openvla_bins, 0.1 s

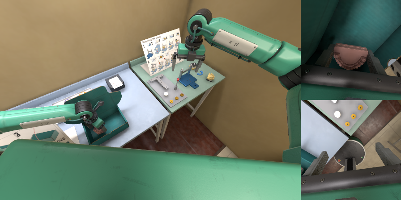R 179 -162 570, 0 57 82, 100 7 -5, 110. L -314 168 689, 0 58 82, 84 44 -31, 72. Base. Camera 718, 0 -57 -82

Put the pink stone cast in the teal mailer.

128 128 128 128 128 128 255 128 132 133 128 128 128 142 128 128 128
